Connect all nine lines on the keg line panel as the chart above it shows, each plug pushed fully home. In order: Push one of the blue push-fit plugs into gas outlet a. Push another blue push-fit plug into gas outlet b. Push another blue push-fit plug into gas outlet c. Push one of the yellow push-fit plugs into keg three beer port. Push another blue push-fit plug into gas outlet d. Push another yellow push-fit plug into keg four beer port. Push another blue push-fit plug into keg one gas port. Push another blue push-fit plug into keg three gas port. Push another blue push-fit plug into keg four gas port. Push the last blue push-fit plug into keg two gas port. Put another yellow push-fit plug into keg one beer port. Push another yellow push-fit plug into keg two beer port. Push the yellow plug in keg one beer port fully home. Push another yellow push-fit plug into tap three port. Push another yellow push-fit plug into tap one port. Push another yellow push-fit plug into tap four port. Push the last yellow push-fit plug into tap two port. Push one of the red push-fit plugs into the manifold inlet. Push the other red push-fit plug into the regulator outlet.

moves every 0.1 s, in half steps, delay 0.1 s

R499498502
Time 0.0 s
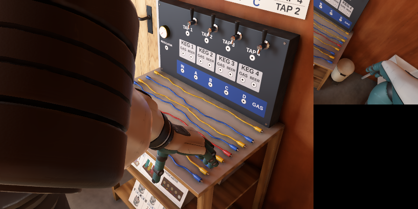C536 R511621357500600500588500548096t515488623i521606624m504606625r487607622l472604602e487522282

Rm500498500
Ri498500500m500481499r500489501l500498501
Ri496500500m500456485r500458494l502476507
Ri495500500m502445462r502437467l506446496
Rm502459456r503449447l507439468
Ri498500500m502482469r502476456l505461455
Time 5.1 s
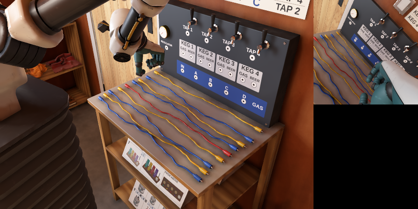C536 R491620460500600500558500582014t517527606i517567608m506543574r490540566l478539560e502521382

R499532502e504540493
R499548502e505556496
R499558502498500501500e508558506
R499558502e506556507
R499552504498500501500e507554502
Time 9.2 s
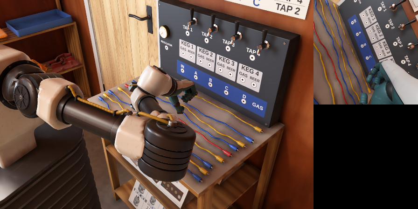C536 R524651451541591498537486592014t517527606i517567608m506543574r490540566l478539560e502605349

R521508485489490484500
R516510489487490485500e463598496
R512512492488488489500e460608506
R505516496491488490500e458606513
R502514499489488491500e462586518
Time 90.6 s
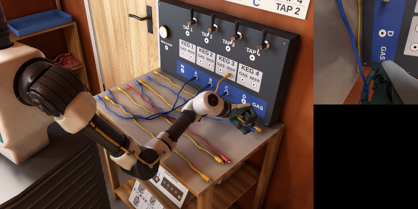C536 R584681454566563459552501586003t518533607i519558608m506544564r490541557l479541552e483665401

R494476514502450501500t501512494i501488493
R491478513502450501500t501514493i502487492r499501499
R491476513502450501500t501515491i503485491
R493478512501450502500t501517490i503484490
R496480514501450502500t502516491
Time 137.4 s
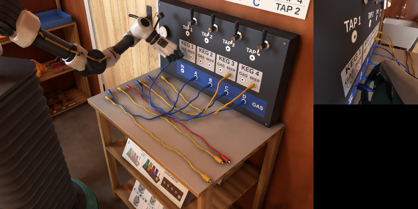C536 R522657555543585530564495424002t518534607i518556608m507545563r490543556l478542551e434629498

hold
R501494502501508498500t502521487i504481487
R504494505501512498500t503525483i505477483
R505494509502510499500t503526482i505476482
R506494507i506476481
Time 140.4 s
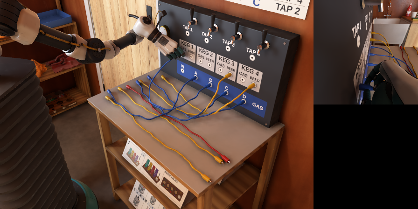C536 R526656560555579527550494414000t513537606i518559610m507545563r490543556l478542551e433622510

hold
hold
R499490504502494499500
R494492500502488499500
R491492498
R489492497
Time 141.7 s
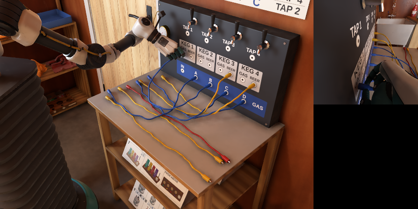C536 R525656559553579530555494417000t516536606i518559610m507545563r490543556l478542551e433626505

R497490503t502497499i500503496m499501507r500497505l501498504
R496484501t501490500i499509498m499499509r500498509l501498505
R486468494t501489500i498509498m500499507r500499508l500499504
R474458483500498500500i499507500
R458454471501490502500t500498500i500502500l500500502
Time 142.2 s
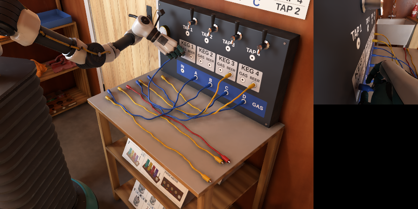C536 R524652559554579530555494417013t517527606i517567607m506544573r490540565l479540556e433627503

R445462464499478504500m500500501
R441486463496464507500l500500502
R442510467494456508500i500499500l500500502
R439526472492450509500
R437528477492450509500
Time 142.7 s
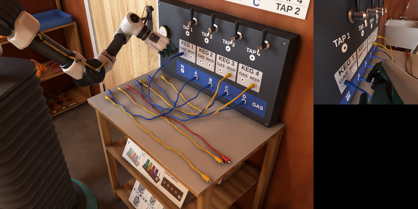C536 R511649552541582540574496433014t517526606i517568607m506543574r490540566l478540559e434636480

R431528485490450509500
R426532491490450507500
R418536500492450507500
R414538505491450505500
R409540511489450505500
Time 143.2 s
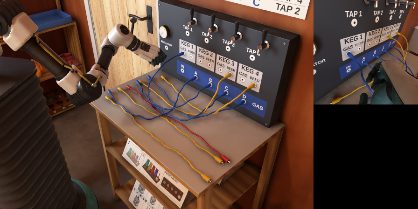C536 R495657549520587546594497466014t517526606i517567607m506543574r490540566l478540559e433638463

R407542511489450503500
R403546510489450503500
R399546503490450503500
R396548487490450501500
R393550470490452501500
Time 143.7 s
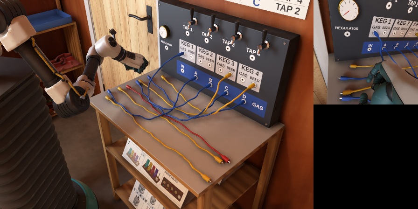C536 R471668551498591541600498508014t517526606i517567607m506543574r490540566l478540559e422644454

R396550448492458500500
R403546435494466500500
R422538436494474500500
R442526453496482499500
R470512476498490501500
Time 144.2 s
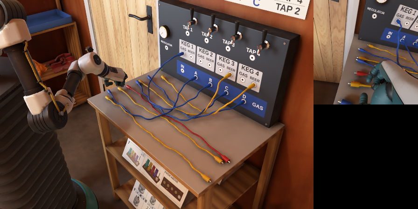C536 R447680538486594532591500540014t517526606i517567607m506543574r490540566l478540559e407645436

hold
R499498502
hold
hold
hold
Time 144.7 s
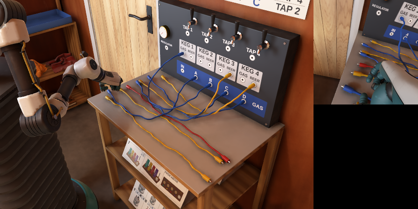C536 R443682534485594530590500544014t517526606i517567607m506543574r490540566l478540559e405644432

R499498502
R499500504
hold
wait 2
R492514515507498502500
R485530527514498506500
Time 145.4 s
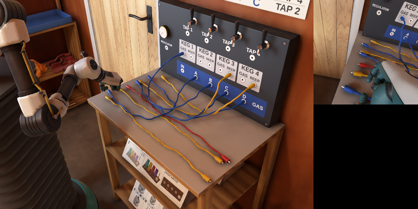C536 R443682535485594531590500544014t517526606i517567607m506543574r490540566l478540559e405644432

R481546533517500509500
R484548530517500507500
R489544520510500505500
R495532510
R497518503
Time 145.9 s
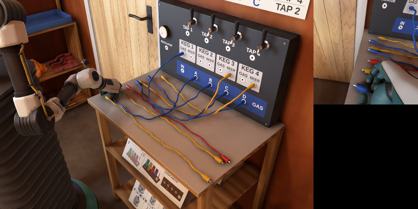C536 R439693541479589541589500545014t517526606i517567607m506543574r490540566l478540559e398647435

hold
R498500501500500500500
Rt500500501
hold
Rt500504501i500495501
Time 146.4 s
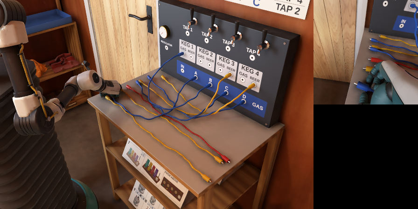C536 R439694542479589541589500545013t518527606i517567607m506543574r490540566l478540559e397647436

R500496500
Rt500504500i501495500
Rt500503500i501494500
Ri501494500
Rt500498500i501495500
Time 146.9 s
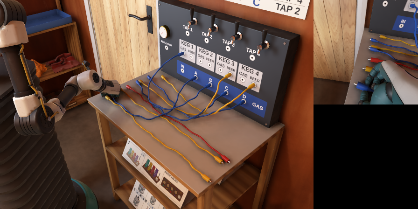C536 R439694541479589541589500545004t518532607i518559608m506543574r490540566l478540559e398647436

Rt500498499i500499499
Rt500503498i500496497m500500499r500500499l501500499
Rt501508497i501493496m500500497r500500497l501500498
Rt501510496i502491495l501500497
Rt501509496m500500497r500500497
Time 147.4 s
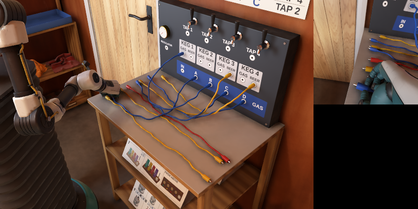C536 R439694541479589541589500545002t518533606i519557607m506543572r490540564l479540557e398647436

Ri502491496m500500497r500500497l500500498
Rm500500497r500500497l500500498
R499494502t501510495i501489494m500500497r500500497l500500498
R499478502t501515492i501484490m500500497r500500497l500501498
R502458501500502500500m500500497l500501498
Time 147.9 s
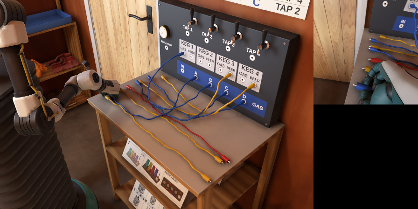C536 R439694541479589541589500545001t518534606i520557608m506544568r490540560l479540554e398647436

R521438502502510499500t502516491i503483489m500500497r500501497l500501498
R544432501502522499500m500500497l500501498
R572432503502536499500
R590436502502544499500m500501498r500501499l500501499
R601440501501550498500
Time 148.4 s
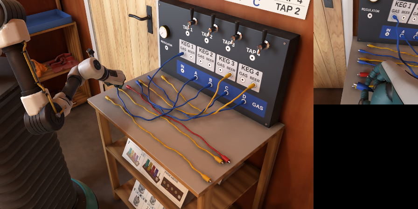C536 R453678542488588546597500525001t518534606i518557608m506544563r490541557l478542551e411644436

R600444499501550498500
R600448491501552498500m500501500r499501499
R599450481503550497500
R601454469503550497500
R601458461501550498500
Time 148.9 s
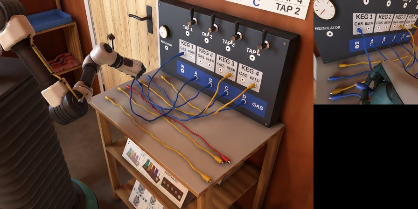C536 R479666539510587549598498483002t518534606i518557608m506545563r490542556l478542551e430637442

R600464449501552496500
R599468441501552496500
R602470436501550496500
R604470435499548498500
R610472436499544498500
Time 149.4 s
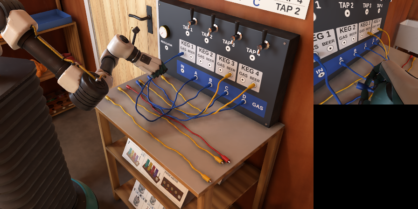C536 R505659524532586541583496444002t518534606i518557608m506545563r490542556l478542551e448620441

R617474438499540496500
R621480443499530496500
R624482448499522498500
R625486456499514498500t501516491r500501500
R621490466499510498500
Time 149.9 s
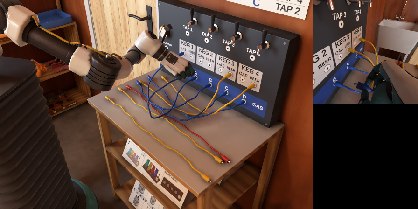C536 R533655511541585532567495426002t518534606i518557608m506545563r490542556l478542551e457608443

R606498483499506498500
R586506501499504498500
R560514519
R540516530
R520510523
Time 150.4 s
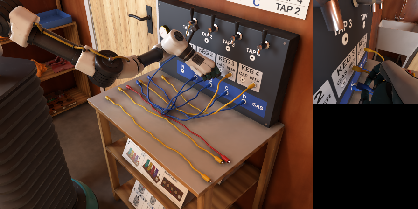C536 R557656510543585530563495423002t518534606i518557608m506545563r490543556l478542551e455617466

hold
hold
hold
hold
hold
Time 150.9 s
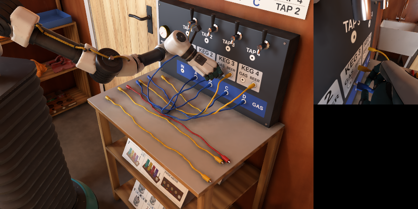C536 R558657512544585530564495423002t518534606i518557608m506545563r490543556l478542551e454617469

R496496501
R494496500
hold
Rt500516490i504483489
R498494499
hold
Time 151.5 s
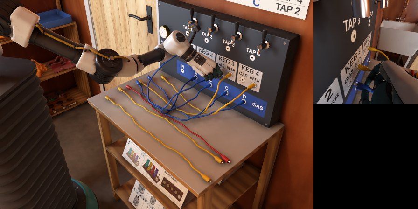C536 R557657512544585530564494423002t517534606i518557608m506545563r490543556l478542551e454618469

hold
hold
hold
R499492502500502500500t502522485i505477483
R502490506501504502500t503524484i506476482
R504492507t503524483
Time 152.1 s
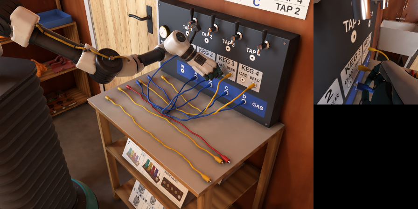C536 R558657512544585530564495423002t516534606i518557608m506545563r490543556l478542551e454617469

R504496507500502500500i506476481
R504496505
R506496507501500498500i506475481
R506494507507500489500
R503494510514498483500
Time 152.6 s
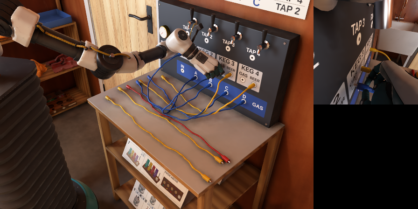C536 R560657514544585529562495422001t516535606i518557608m506545563r490543556l478542551e454617475

R501492510512498486500
hold
R500490508t506525483i506474480
hold
hold
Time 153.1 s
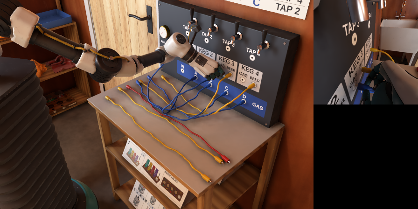C536 R560657514550580535562496421001t515535606i518557609m506545563r490543556l478542551e453618472

R500488513499504498500
R498486515498508499500
R499486517494508495500
R501488516491506492500
R501488516489504491500
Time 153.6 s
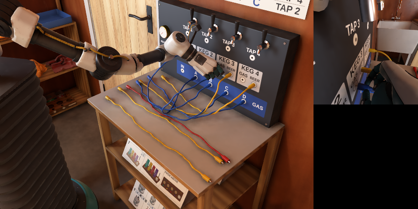C536 R560657515553580529557492418001t515536606i518557609m506545563r490543556l478542551e452618478

R501488516491502490500
R503488516499502496500
R505490515507502502500
R505488517511502507500
R508488519511502507500
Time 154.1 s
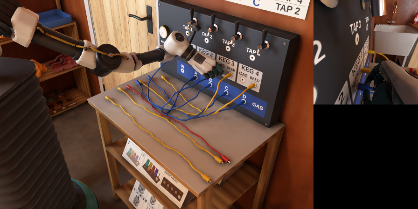C536 R561656515555580526554490417001t514536606i518558609m506545563r490543556l478542551e452618481

R510488518507502504500
R510490520
hold
R503490516502498499500
hold
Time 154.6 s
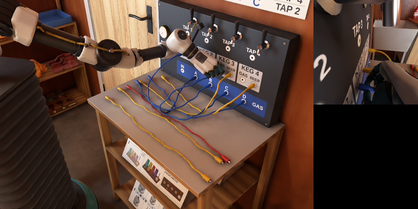C536 R562656516552581527553495415001t513536605i518558609m506545563r490543556l478542551e452615485

hold
hold
R500492506501492498500
R492492500503488497500
R489494499501488498500
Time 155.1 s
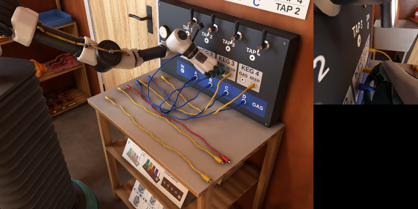C536 R562656516552580529555495416001t513536606i518558609m506545563r490543556l478542551e453616484

R487492500
R488492502
hold
hold
Rt505525482i506473478
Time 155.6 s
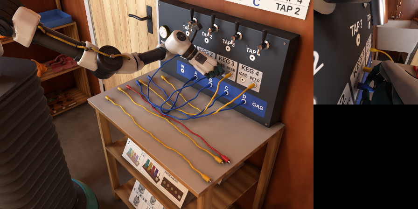C536 R561656516551580531557495418001t516536606i518558610m506545563r490543556l478542551e453618477

hold
hold
R494492502t505523485i506475481m500500501
R497492503t503511493i503487490m500499505r500499504l501498502
R497490505t502497499i500503497m500500506r500498508l501498506
R496486501t501491502i499510498m500498508r500498506l501498507
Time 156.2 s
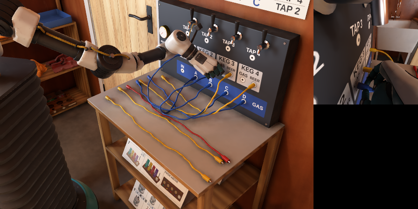C536 R561656516551580531557495418002t517535606i518559609m506544567r490542560l479540554e453618478

R488472493t501489503i499510499m500499506l500499505
R475458485t500492502i499508500r500500503l500499503
R457444484502498499500t500498499i500502500m500500503
R439440493501494502500i500499500
R415446515499486502500r500500501
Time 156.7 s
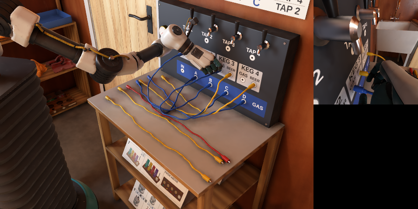C536 R556648514551580532558495419015t518526607i517569608m506543574r490541565l479539559e454617468

R395456540499480504500
R385464555500476506500
R382466560500476506500
R384468560498476507500
R384468560498476507500
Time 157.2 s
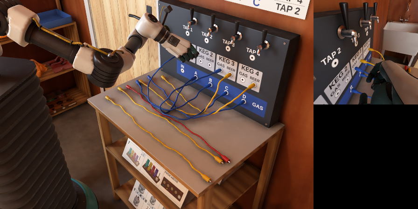C536 R527638526542581540572497431014t518526607i517568608m506543574r490541565l479539559e458609450

R385468562498474507500
R387468561499476504500
R390468558499476504500
R394468557499478504500
R414474547499482504500
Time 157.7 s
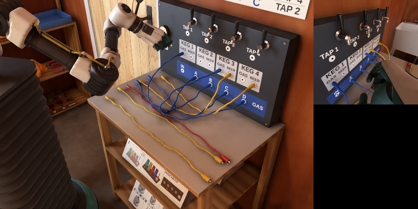C536 R502631539531583546584499446014t518526607i517567608m506543574r490541565l479539559e452620456

R436482536499486502500
R466490519
R485494507
hold
hold
